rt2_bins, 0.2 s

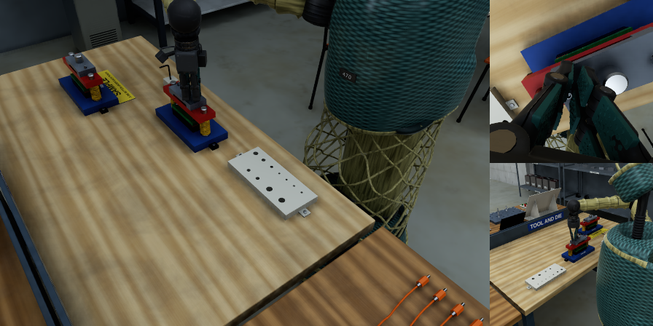R 587 -254 969, -1 0 -100, -70 -72 1, 9. Base. Camera 1162 624 1632, -50 -56 -67, -75 66 1

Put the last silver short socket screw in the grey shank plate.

0 128 128 128 128 128 128 214 128 128 128
